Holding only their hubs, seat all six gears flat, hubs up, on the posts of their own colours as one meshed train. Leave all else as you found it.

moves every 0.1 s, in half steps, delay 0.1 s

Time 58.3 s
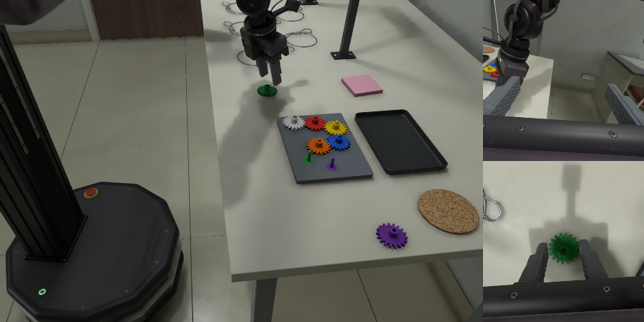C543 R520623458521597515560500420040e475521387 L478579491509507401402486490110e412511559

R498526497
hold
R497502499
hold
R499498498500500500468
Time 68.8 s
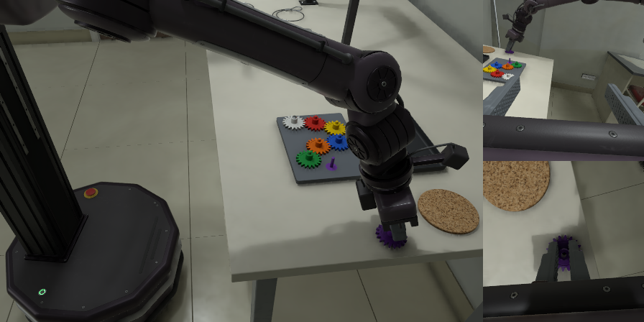C543 R567626349538593499496500400013e471530346 L478579491509507401402486490110e412511559

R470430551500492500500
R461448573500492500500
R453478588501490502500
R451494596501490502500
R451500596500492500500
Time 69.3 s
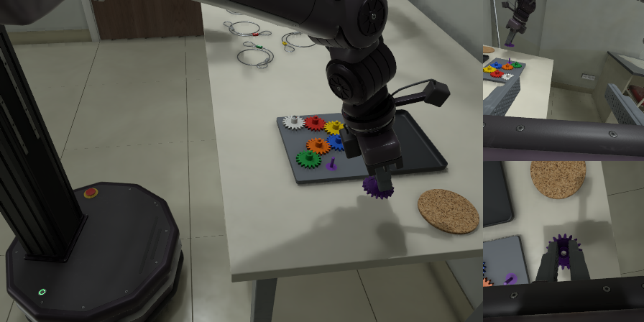C543 R559612364538593501503500400013e468518338 L478579491509507401402486490110e412511559

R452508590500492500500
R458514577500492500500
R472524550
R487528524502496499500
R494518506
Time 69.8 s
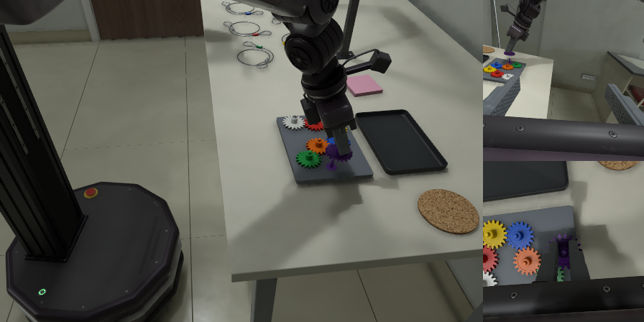C543 R549615386537593503510499400013e470518341 L478579491509507401402486490110e412511559

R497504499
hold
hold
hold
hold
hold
